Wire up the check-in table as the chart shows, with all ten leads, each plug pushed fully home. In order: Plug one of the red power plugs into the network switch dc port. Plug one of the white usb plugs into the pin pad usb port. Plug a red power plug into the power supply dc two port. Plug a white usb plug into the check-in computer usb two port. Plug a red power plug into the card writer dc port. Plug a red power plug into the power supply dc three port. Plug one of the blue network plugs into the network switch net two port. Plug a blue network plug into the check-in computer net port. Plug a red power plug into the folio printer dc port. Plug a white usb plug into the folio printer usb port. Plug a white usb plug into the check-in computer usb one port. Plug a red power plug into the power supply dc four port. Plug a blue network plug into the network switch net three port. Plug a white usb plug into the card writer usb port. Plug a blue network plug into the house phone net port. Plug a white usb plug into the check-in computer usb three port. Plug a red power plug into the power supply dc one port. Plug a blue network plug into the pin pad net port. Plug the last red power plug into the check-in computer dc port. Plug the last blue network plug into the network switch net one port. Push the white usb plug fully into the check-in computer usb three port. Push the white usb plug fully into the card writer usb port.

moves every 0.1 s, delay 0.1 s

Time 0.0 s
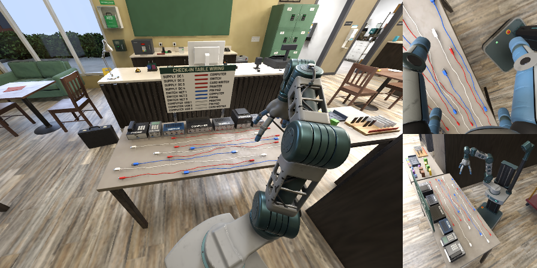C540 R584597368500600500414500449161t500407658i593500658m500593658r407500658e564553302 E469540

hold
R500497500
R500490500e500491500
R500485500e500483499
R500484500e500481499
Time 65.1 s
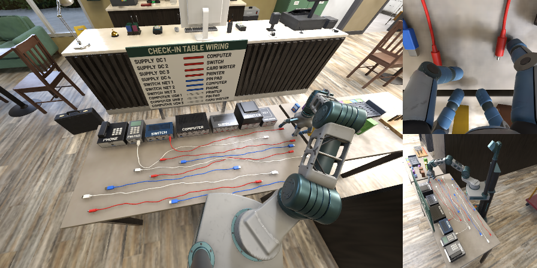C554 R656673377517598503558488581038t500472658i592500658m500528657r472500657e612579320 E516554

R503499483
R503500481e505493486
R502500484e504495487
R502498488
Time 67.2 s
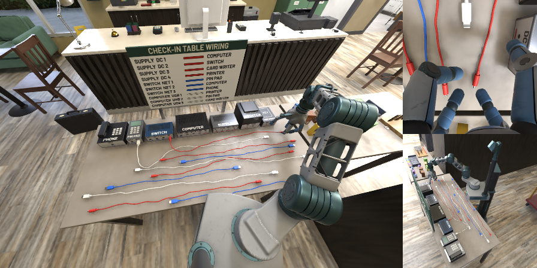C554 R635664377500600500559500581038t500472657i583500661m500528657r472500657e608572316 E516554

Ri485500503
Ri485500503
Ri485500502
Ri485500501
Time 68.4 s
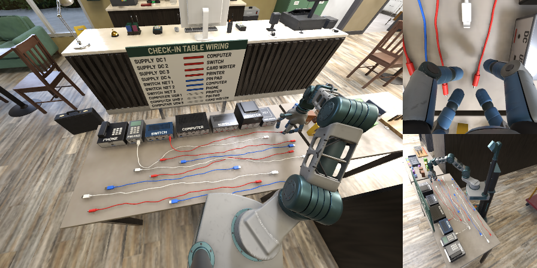C554 R635664377500600500559500581038t500472657i539500662m500528657r472500657e608572316 E516554

Ri493500498
Ri495500498
Ri496500498
Ri496500498
Ri496500497
hold
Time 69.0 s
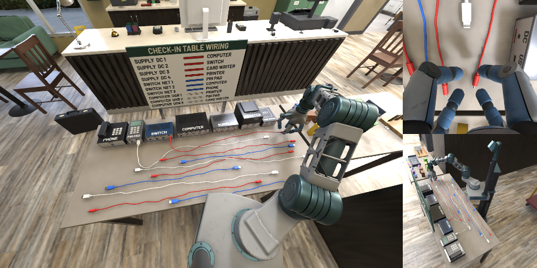C554 R635664377500600500559500581038t500472657i529500658m500528657r472500657e608572316 E516554

hold
R498508505500507499500
R497517511500513498500
R496520512500513498500
R497517509500510499500
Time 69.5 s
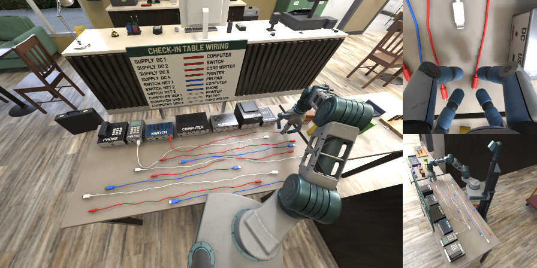C554 R635669379501600500568499573038t500472657i529500657m500528657r472500657e607575320 E516554

R499513504501506500500
R500511501
hold
hold
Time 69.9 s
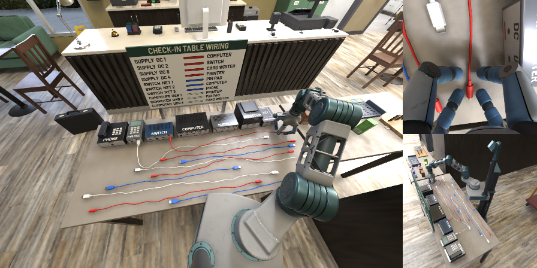C554 R634674381501600500574499568038t500472657i529500657m500528657r472500657e607577322 E516554

R500500500
hold
Rm500494501r506500501
hold
Rm500494501r506500501
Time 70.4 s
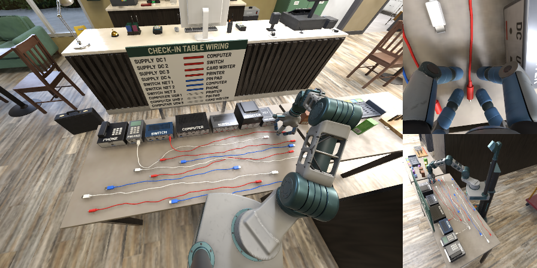C554 R634674381501600500573499568034t500472657i529500657m500525658r476500658e607577322 E516554

Rm500494500r506500500
Rm500494500r506500500
Rm500494500r506500500
Rm500493500r506500500
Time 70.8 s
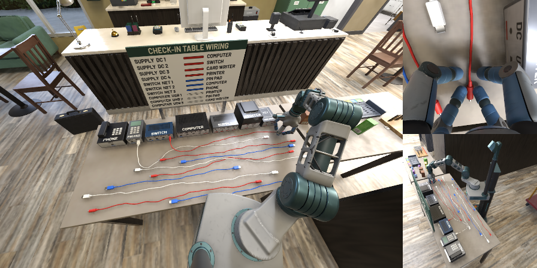C554 R634674381501600500573499568028t500472657i529500657m500518659r482500658e607577322 E516554

Rm500493499r507500499
Rm500493499r507500499
Rm500491497r508500498
Rm500489496r510500497
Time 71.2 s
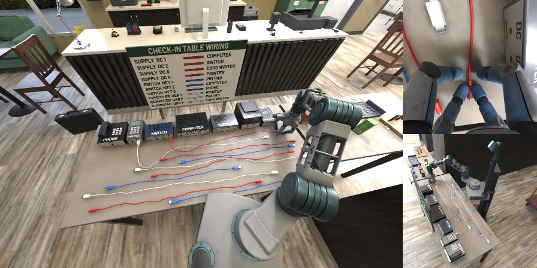C554 R634674381502600500573499568025t500472657i529500657m500516660r484500660e607577322 E516554

Rm500487493r513500494
hold
R499501500m500487494r512500494
R499497500
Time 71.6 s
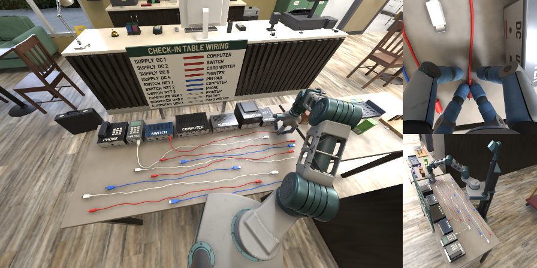C554 R634674381502600500573499568023t500472657i529500657m500514659r486500659e607577322 E516554

R499492500
R500486500
R499481498
R496477495500498500500
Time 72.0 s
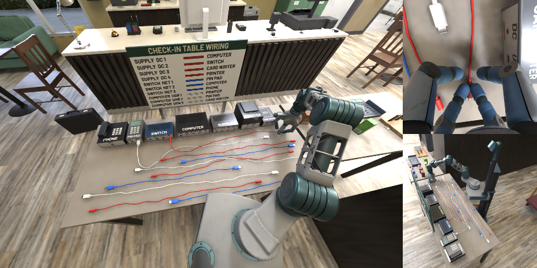C554 R634669381501600500573499568023t500472657i529500657m500513659r486500659e606574320 E516554

R494474493500494500500
R492469490499489500500e496485483
R490466487499486501500
R486463484500483501500
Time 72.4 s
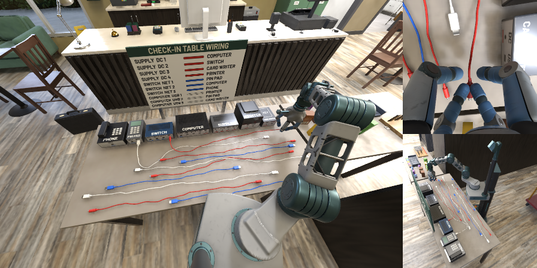C554 R630657377501600500563499578023t500472657i529500657m500513659r486500659e604568313 E516554

R478463483500480501500
R466469483499478501500
R455477483499476501500
R446489484499475501500
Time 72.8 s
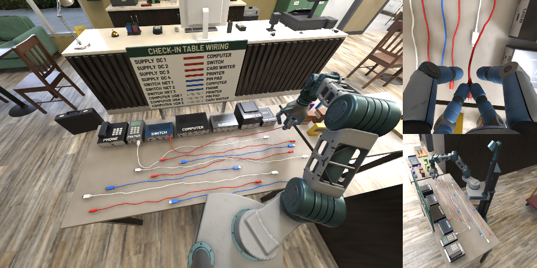C554 R620644370501600501540499592023t500472657i529500657m500513659r486500659e597558302 E516554

R441498485498474501500
R440503487498473501500
R440505489498473502500
R440506489499474502500
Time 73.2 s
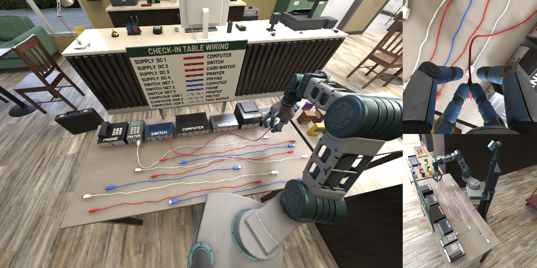C554 R592644364499600499497501600023t500472657i529500657m500513659r486500659e588553297 E516554

R440508489499474501500
R441512490499473501500
R443518492498473501500
R447525494498474501500e480508515
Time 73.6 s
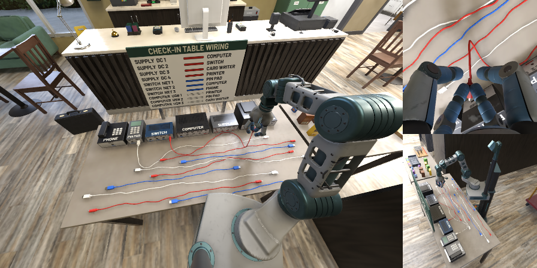C554 R570648360499600498463502593023t500472657i529500657m500513659r486500659e580553298 E516554

R450530496499475501500
R456530497499477501500
R462529500499479500500
R470526505499481500500
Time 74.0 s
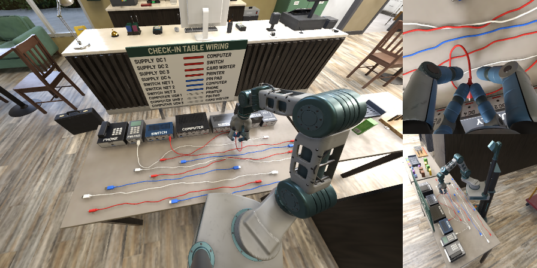C554 R550660358500600495433504574023t500472657i529500657m500513659r486500659e570557306 E516554

R478521510500484501500
R487514516500490501500
R494510520
R497507519
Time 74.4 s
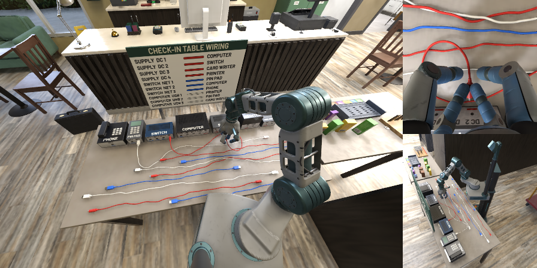C554 R541668364501600494420504559023t500472657i529500657m500513659r486500659e564562314 E516554

R498505514
R499502508501500500500
R500500503
hold
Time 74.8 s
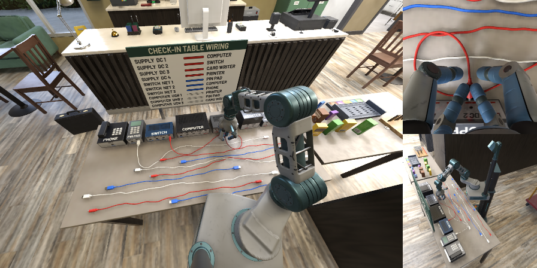C554 R541670369501600494420504559023t500472657i529500657m500513659r486500659e563564317 E516554

hold
R498499503500499500500
R497498507500498500500
R498498507500498500500
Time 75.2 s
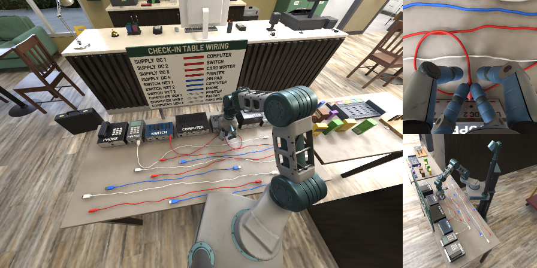C554 R540669370501600495419504559023t500472657i529500657m500513659r486500659e563564318 E516554

R499499505
R499500504
R499500504
R499500504
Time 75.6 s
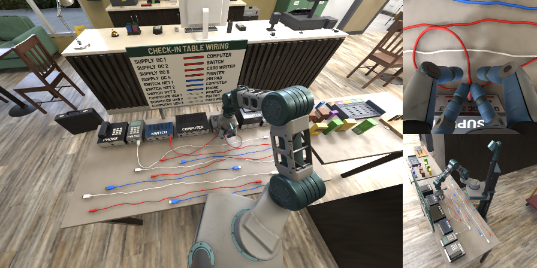C554 R540669372501600495418504558023t500472657i529500657m500513659r486500659e562565319 E516554

R500500503
R500500503
R499499504
R499499504m500498498r503500497
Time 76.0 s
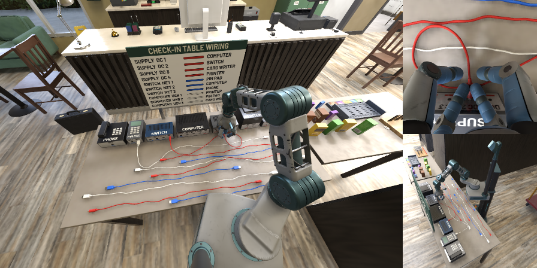C554 R540669373501600494418504558023t500472657i529500657m500513659r486500659e562565320 E516554

R499500504m500499498
Rm500500498
Rm500498497r506500496
Rm500495497r508500496
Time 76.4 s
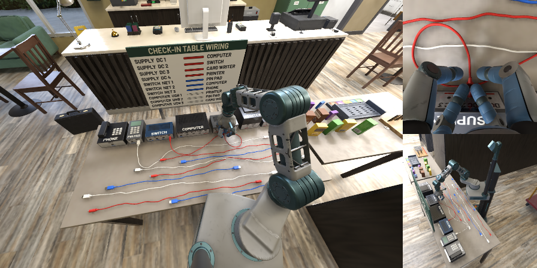C554 R539669374501600494418504558024t500472657i529500657m500515658r486500658e562566321 E516554

Rm500491496r509500496
Rm500497500r502500500
Rm500499500r501500500
R501500500t500499500i501500500m500501500r499500500
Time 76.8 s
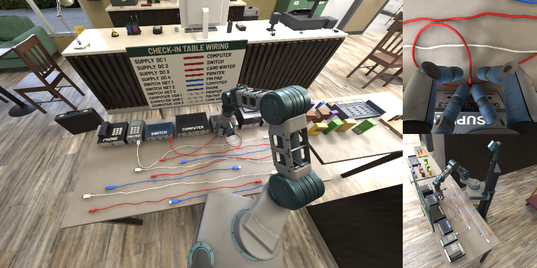C554 R539669374501600495418504558024t500472657i529500657m500515658r486500658e562566321 E516554

R501500498t500501500i499500500m500502499
R502500495t500503500i496500500r499500499
R502500491
R502501489499501500500r499500500
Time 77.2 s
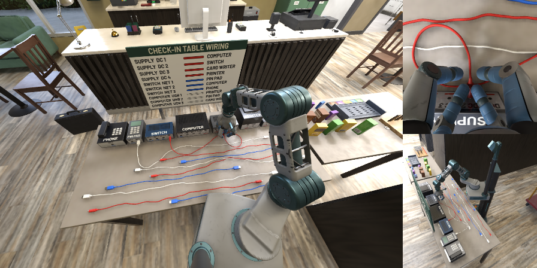C554 R540669372501600495418504558024t500473658i527500657m500516658r486500658e562565319 E516554

R501504491497501500500t500501500m500501500r498500500
R501507494495501499500m500509500r489500500
R501508498495500499500r490500500
R500508500495500499500m500507500
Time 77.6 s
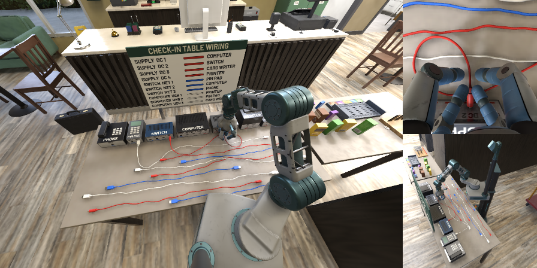C554 R540671369502600490419507558027t500475657i525500657m500521658r480500657e562566321 E516554

R500505500
hold
hold
R500501500499500500500m500494501r506500501
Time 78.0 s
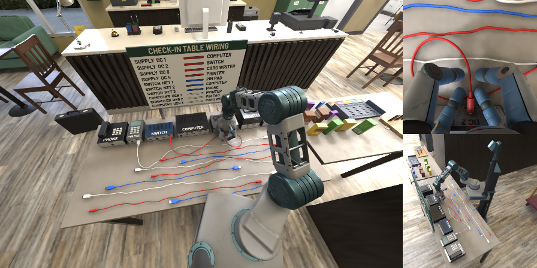C554 R540673369502599487419509558031t500475657i525500657m500525658r476500657e561567322 E516554

hold
Rr505500500
hold
hold
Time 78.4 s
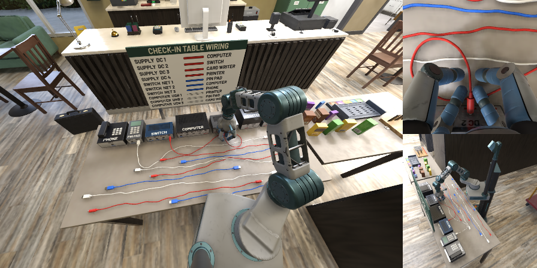C554 R540673369502599486419510558025t500475657i525500657m500519659r481500658e561567323 E516554

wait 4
R500498501
R499497502
R499497503503500500500
R500497503506500501500
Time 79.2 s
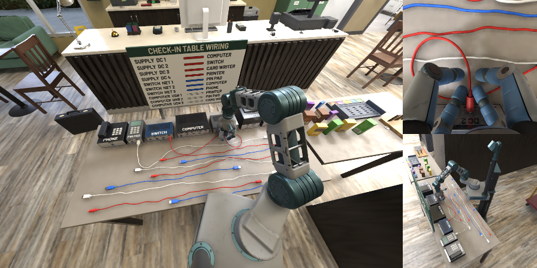C554 R540672370502599489419508558025t500475657i525500657m500519659r481500658e561567322 E516554

R501498502509500502500
R501500503511500502500m500499500
R499501504510500501500m500498500r501500500
R499501505509500501500m500499500
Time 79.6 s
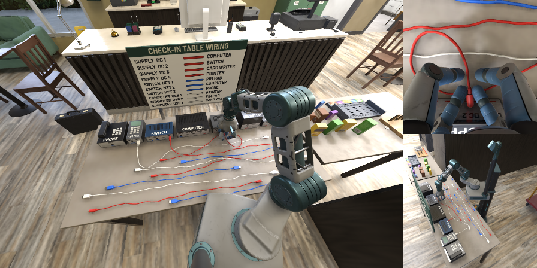C554 R540672371500600501419499559024t500475657i525500657m500518658r482500658e563564317 E516554

R498501507
R498501508
R498501509m500501500
R499500506
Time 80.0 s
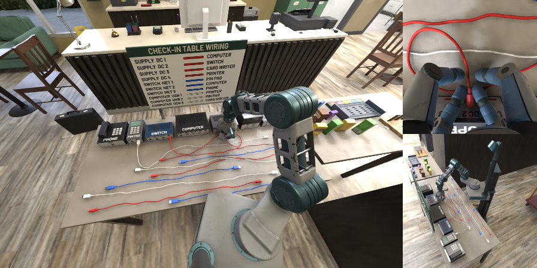C554 R540673372500600505419497558024t500475657i525500657m500518659r482500658e563564317 E516554

R500499500
R501498496
R501498496
hold
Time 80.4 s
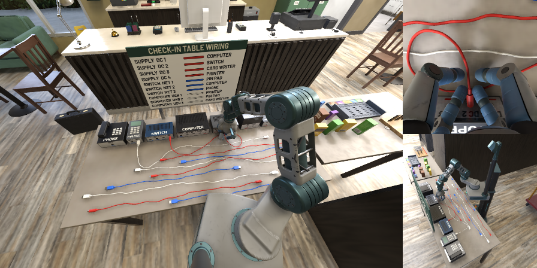C554 R540672371499600506419496558026t500475657i525500657m500519659r482500658e563563315 E516554

Rm500498500r501500500
hold
Rt500497500i503500500m500509499r490500500
hold
R500500499
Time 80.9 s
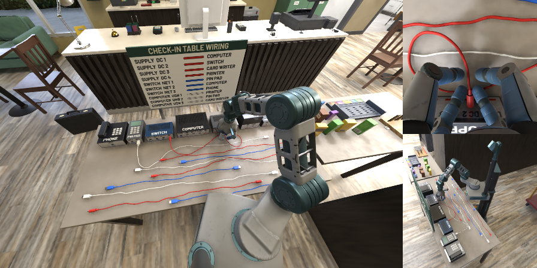C554 R540672371499600506419496559034t500472657i527500657m500525658r475500658e563563315 E516554

hold
hold
R500500499
R500500498
R500498497
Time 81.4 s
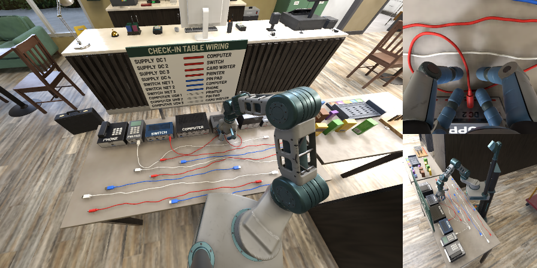C554 R540672370499600506419496558037t500472658i528500657m500528658r472500658e563562314 E516554

R501496496
R502491494
R503486491
R511485484500501500500
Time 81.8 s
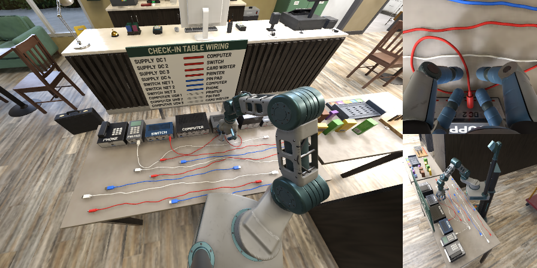C554 R541670368499600506419496559037t500472658i528500657m500528658r472500658e565560311 E516554

R520487479500504500500
R527492482499514500500e519493479
R530496489499523500500
R532498496498527500500
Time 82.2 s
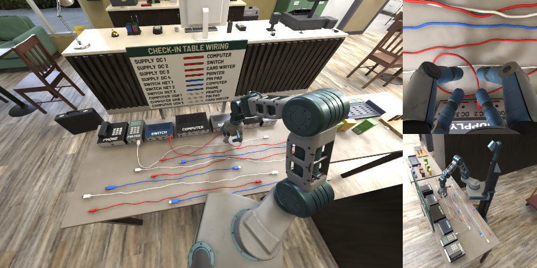C554 R550665361500600506428496569037t500472658i528500657m500528658r472500658e572557303 E516554

R532499501498528501500
R533500504499528501500
R533500506499528500500
R533500507499527500500
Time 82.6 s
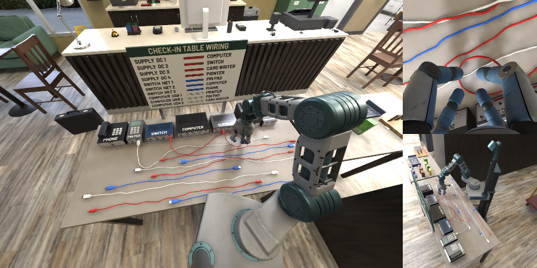C554 R563665361501600504462497592037t500472658i528500657m500528658r472500658e578557303 E516554

R533500508499527500500
R534499508499528500500
R534499508499528501500
R533500509499527501500
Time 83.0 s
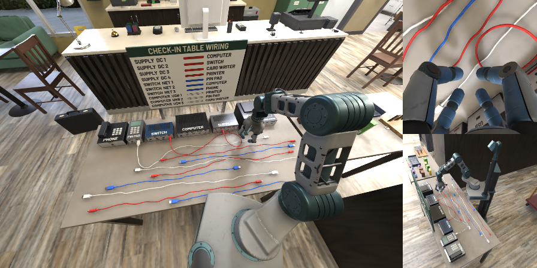C554 R580664365501600501507499600037t500472658i528500657m500528658r472500658e583558305 E516554

R534501509500527501500
R533500509500527500500
R532500508500526500500
R527500507500522501500
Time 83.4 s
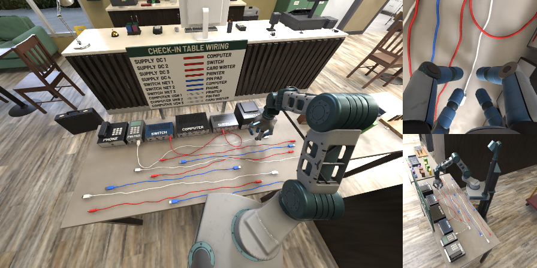C554 R592665368501600500541500591037t500472658i528500657m500528658r472500658e589560308 E516554

R521499505500516501500
R512499502500509500500
hold
hold
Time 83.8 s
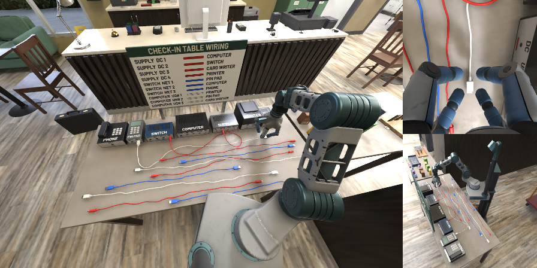C554 R599664370500600500559500581037t500472658i528500657m500528658r472500658e592561309 E516554

hold
R503510501500500499500
R506519501
R506522501500501499500
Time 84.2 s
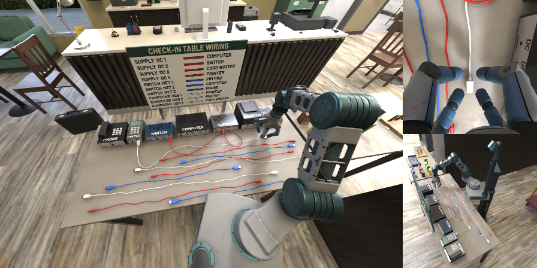C554 R600667370500600500559500581037t500472658i528500657m500528658r472500658e592562311 E516554

R505518500
R502514500501500499500
R500511500
R500506500
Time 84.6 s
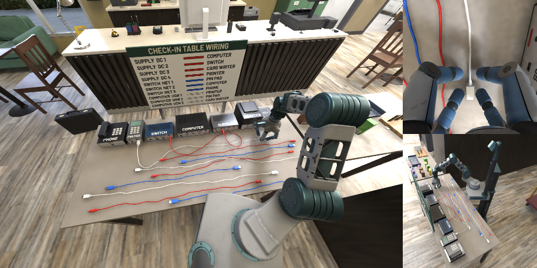C554 R602674370502600500560499580037t500472658i528500657m500528658r472500658e592565314 E516554

Re502503498
hold
hold
R499500500m500494501r506500501
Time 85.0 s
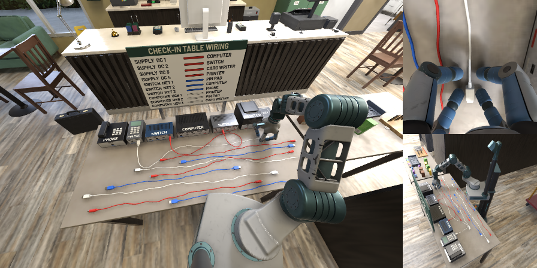C554 R602675370502600501559498580037t500472658i528500657m500528658r472500658e593566313 E516554

hold
Rm500493500r507500500
Rm500493499r506500499
Rm500490497r510500497
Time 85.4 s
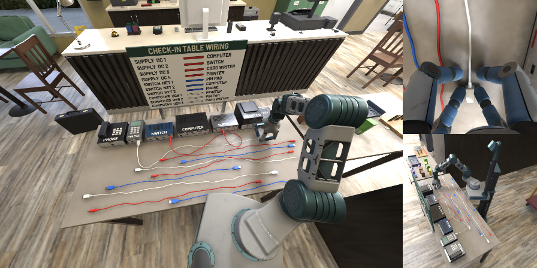C554 R602675370502600501559498580032t500472658i528500657m500522659r478500659e593566313 E516554

Rm500490497r511500496
Rm500488496r512500495
Rm500487494r513500494
Rm500487494
